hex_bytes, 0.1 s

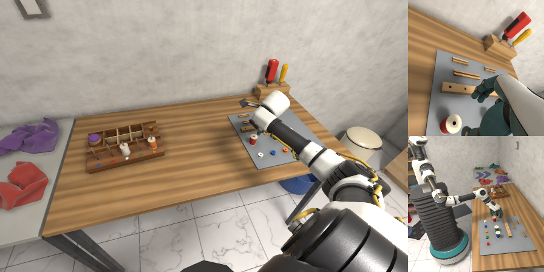R 252 563 634, 0 100 0, 25 0 97, 51, tips 15 14 124, 24 80 125, 7 80 125, -9 40 66, -22 39 60. Base. Head -37 43. Camera 1453, 1 70 71, 100 -2 0

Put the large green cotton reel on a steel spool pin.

7198758228068068B6782800800800800800800800800800800800800800800800800800800800800
